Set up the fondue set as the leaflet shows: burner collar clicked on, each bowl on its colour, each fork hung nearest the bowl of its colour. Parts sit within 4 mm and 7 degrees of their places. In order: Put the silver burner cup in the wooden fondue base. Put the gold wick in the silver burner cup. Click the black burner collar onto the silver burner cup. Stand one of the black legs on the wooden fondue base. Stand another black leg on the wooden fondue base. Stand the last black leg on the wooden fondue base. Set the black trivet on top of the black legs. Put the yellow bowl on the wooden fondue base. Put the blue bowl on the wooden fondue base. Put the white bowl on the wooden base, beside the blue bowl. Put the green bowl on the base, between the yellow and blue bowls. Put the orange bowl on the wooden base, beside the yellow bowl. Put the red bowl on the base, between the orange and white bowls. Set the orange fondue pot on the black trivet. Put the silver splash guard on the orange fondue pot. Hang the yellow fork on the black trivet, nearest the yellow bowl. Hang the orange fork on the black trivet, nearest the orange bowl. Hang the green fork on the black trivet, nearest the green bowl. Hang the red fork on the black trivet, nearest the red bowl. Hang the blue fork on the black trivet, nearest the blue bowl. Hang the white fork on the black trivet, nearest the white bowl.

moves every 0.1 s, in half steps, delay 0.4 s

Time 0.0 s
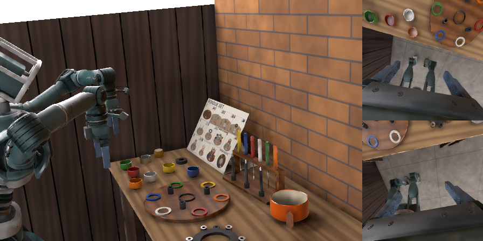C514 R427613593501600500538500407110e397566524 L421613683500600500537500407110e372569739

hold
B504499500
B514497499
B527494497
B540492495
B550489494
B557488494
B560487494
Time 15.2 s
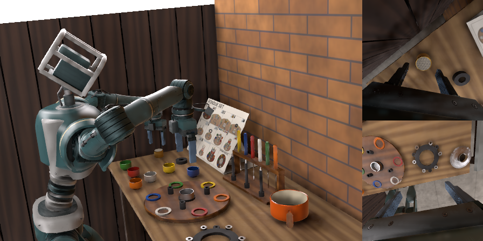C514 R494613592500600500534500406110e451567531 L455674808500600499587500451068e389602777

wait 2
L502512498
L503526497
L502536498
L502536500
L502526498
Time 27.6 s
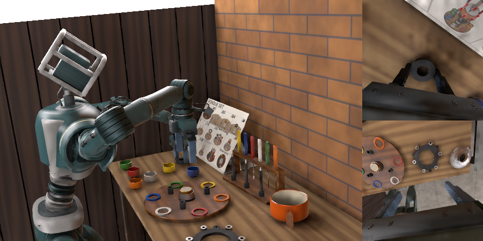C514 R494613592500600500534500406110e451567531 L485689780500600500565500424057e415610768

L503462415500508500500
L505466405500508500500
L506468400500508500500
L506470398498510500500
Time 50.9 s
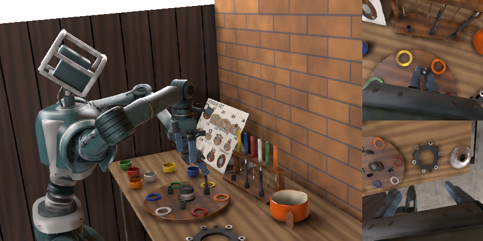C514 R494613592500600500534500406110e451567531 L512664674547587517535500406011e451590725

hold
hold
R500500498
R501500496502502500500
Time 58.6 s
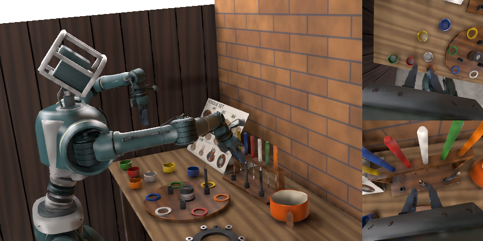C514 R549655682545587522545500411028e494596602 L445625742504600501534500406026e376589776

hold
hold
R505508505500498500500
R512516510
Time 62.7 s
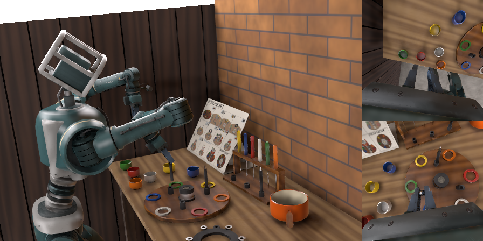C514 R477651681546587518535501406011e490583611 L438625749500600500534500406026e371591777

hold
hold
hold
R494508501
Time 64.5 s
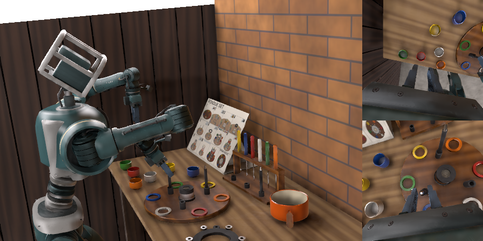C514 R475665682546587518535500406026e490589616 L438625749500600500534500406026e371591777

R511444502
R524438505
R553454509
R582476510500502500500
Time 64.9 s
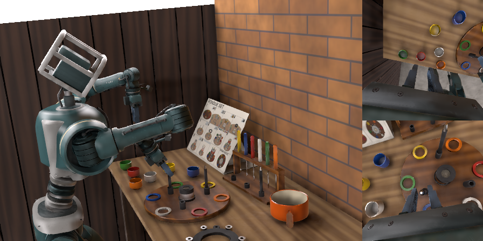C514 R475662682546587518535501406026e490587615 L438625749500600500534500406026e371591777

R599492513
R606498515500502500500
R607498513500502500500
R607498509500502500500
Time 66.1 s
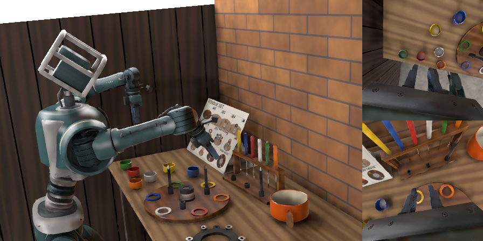C514 R528650682547587516532500405029e493588599 L438625749500600500534500406026e371591776

R576508448500502498500
R565516461
R543520480
R522522497
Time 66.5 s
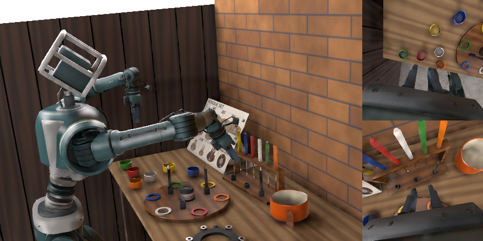C514 R547649668547587515530501405029e494590590 L438624749500600500534500406026e371591776

R509514504
R502508502
R500502500
hold
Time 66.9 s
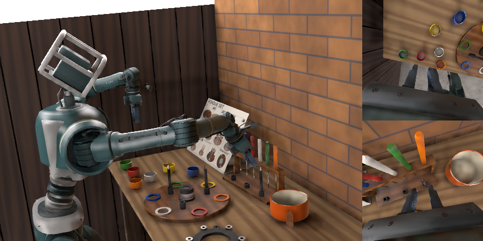C514 R559653661548587515529500404029e495594590 L438624749500600500534500406026e371591777

hold
hold
hold
R504506501
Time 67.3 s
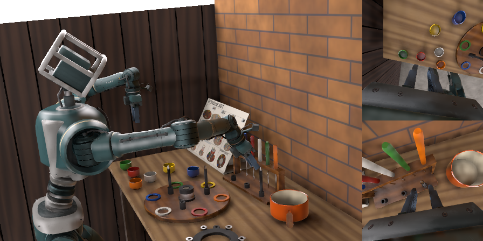C514 R560655661548586515529500404029e495595590 L438624749500600500534500406026e371591776

R511516504
R518530506500502502500
R522540505
R520540506
R517532504
R511518504500500498500
R507510503500500498471
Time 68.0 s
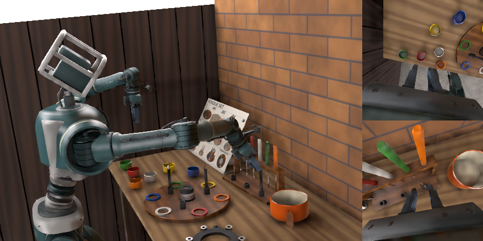C514 R563659662547587514528501404029e495598594 L438624749500600500534500406026e371591777

R502506502
hold
hold
R502500500
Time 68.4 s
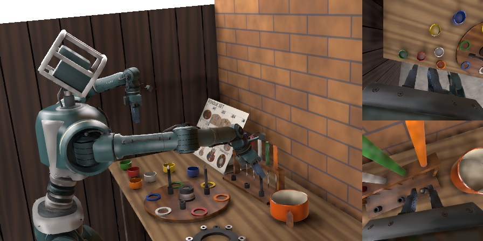C514 R566665663548587514528500404029e495602597 L438625749500600500534500406026e371591777

hold
hold
hold
R500480500
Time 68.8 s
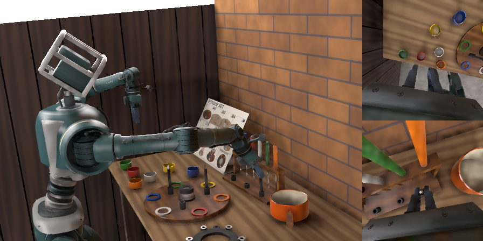C514 R566666663548587514528500404011e495602597 L438624749500600500534500406026e371591777

R498460500
R491438498
R478434495
R454446488500502500500
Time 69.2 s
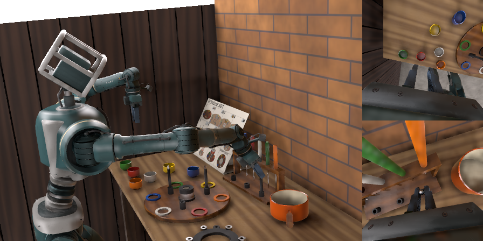C514 R566665663548587514528500404011e495601597 L438625749500600500534500406026e371591777

R427468484500504502500e495458450
R407486478500504502500 L500500500
R396494476498504500500
R392498475498506500500
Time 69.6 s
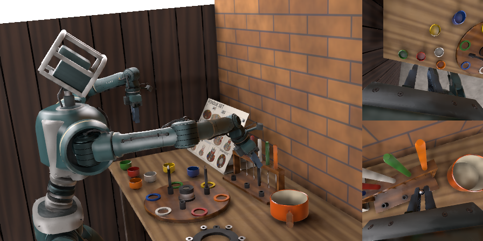C514 R561652662548586514528500404011e495594591 L438625749500600500534500406026e371591777

R390496476
R392496475500504502500
R392496475500506502500
R392496475
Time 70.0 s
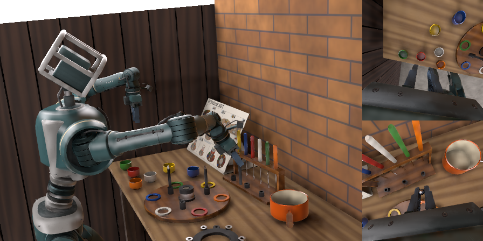C514 R540649657549586512525500403011e493587580 L438625749500600500534500406026e371591777

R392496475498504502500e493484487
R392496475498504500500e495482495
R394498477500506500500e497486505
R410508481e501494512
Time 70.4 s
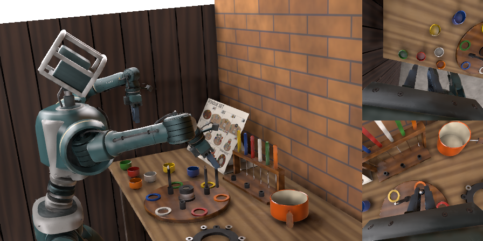C514 R516648652549586511522500402011e490584573 L438625749500600500534500406026e371591777

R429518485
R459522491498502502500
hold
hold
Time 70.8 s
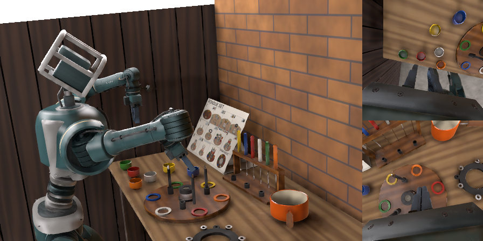C514 R495648647550586510519500402000e490582573 L438625749500600500534500406026e371591777

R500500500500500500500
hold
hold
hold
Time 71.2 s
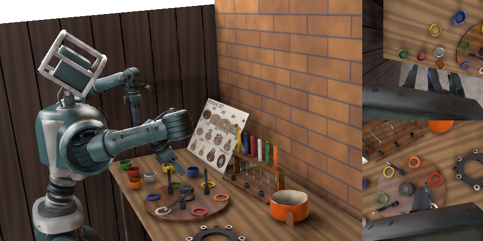C514 R489651646549587509518500402000e490582575 L438625749500600500534500406026e371591777

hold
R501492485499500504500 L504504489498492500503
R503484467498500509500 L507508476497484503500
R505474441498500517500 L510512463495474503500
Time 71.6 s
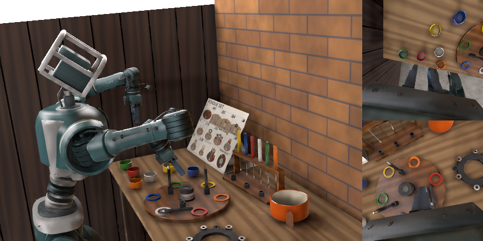C514 R489651646549587509518500402000e490582575 L438625749500600500534500406026e371591777

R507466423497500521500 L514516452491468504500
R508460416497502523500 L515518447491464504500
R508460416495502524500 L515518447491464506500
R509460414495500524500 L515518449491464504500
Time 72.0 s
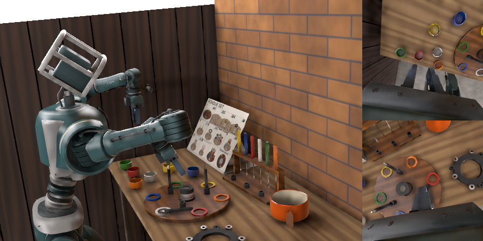C514 R490648639543590508518500402000e487582564 L439626745499600497544498410029e374590777

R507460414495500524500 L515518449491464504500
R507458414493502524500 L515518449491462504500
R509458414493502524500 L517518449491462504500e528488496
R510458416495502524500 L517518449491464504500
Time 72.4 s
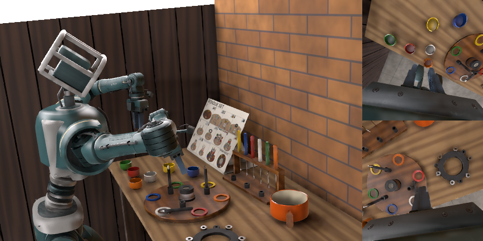C514 R492639621527596506518501402000e474585543 L442630734497599490567495426029e380589776

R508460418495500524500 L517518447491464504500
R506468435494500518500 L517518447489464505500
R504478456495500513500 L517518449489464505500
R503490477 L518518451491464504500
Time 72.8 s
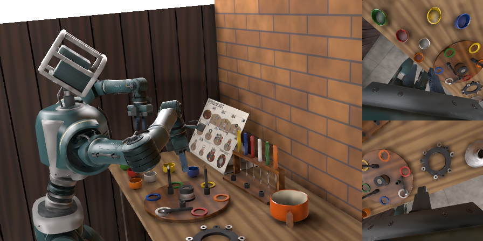C514 R493630602510599503517501401000e464589531 L446634722497598483585493447029e387587776

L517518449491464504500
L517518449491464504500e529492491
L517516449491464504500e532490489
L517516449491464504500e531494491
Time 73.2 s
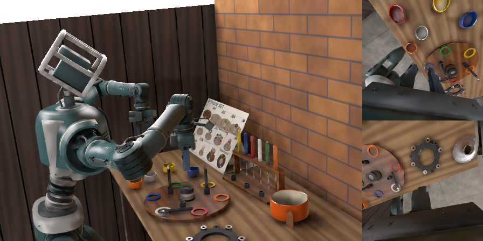C514 R494625592500600501518501402000e460591528 L450638711499597475596494472029e393587775

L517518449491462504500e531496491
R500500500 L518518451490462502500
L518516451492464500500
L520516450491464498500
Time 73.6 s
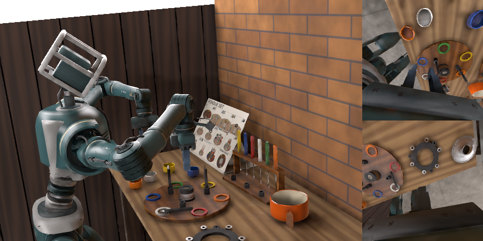C514 R494625592500600500517500402000e460591528 L453642700503595469600496500029e401585772

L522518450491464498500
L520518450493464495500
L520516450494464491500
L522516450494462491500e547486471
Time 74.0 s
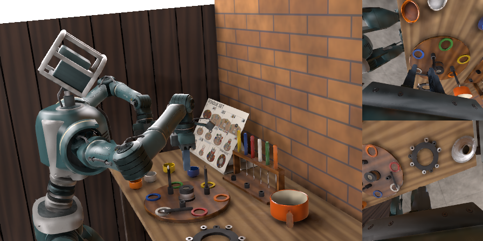C514 R494625592500600500517500402000e460591528 L457646689512593465596498527029e408585770

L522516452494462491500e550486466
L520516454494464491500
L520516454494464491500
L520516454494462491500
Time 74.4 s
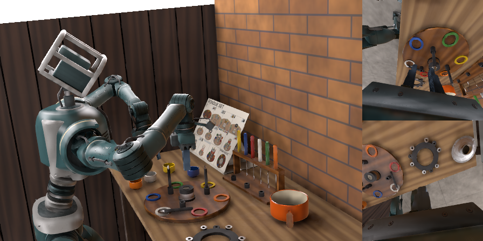C514 R494625592500600500517500401000e460591528 L462650678526590466585495552029e418583764

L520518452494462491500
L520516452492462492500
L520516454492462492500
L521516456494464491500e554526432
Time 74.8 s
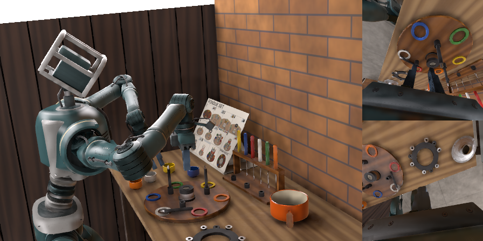C514 R494625592500600500517500401000e460591528 L466653668540587471568493573029e430584755

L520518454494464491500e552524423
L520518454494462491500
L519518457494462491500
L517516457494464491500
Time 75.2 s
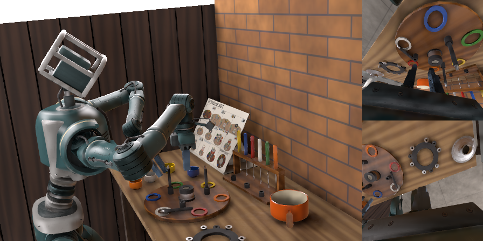C514 R494625592500600500517500401000e460591528 L471657658552583480545493589029e443590742

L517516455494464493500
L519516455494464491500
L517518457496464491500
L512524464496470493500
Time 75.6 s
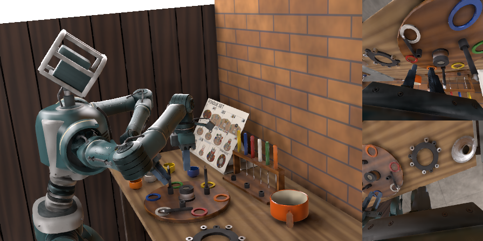C514 R494625592500600500517500401000e460591528 L475661649562578492518496598029e452597725

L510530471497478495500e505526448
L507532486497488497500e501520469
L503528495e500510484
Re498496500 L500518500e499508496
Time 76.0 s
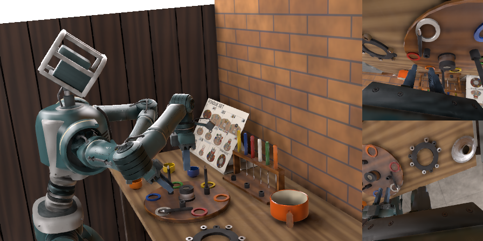C514 R494625592500600500517500401000e460591528 L478665640566575506492499600029e455605708

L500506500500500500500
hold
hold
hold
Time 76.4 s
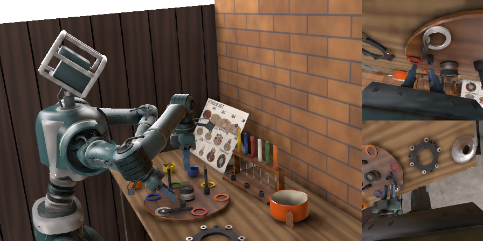C514 R494625592500600500517500401000e460591528 L479670638567574509487500599029e456608704

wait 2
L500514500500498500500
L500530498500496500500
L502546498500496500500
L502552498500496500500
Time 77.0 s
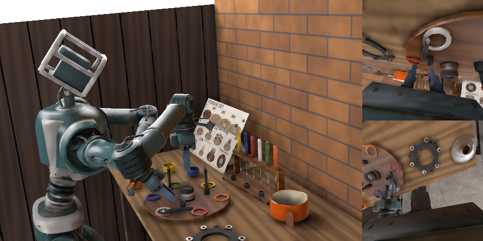C514 R494625592500600500517500402000e460590528 L479671638567574509487500599029e455608704

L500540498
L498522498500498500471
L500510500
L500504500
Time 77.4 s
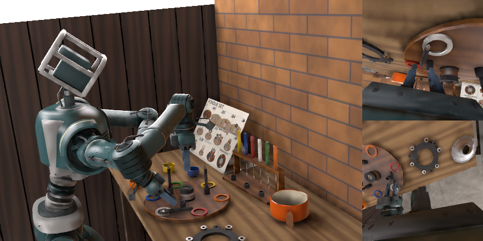C514 R494625592500600500517500401000e460590528 L479678637567574511484500599029e455614701

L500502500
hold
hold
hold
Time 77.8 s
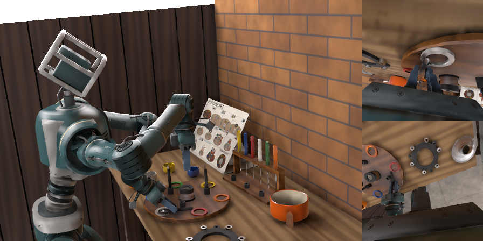C514 R494625592500600500517500401000e460590528 L479683637567574512483500598012e455616700

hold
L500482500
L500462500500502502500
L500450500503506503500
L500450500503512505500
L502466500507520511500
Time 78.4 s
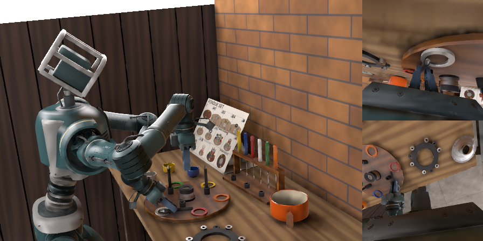C514 R494625592500600500517500402000e460590528 L479682637567574512483500598011e455615700

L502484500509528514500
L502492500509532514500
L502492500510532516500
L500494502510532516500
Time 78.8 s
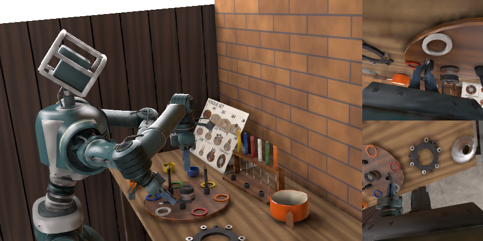C514 R494625592500600500517500401000e460590528 L479672637565576509489498599011e455609704

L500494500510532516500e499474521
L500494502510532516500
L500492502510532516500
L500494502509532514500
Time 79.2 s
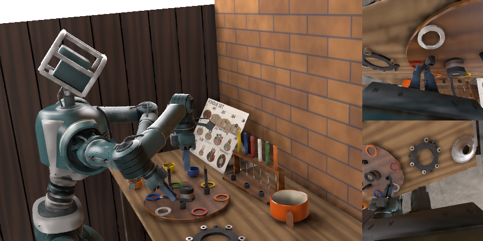C514 R494625592500600500517500402000e460590528 L480671637556583501514490599011e455604709

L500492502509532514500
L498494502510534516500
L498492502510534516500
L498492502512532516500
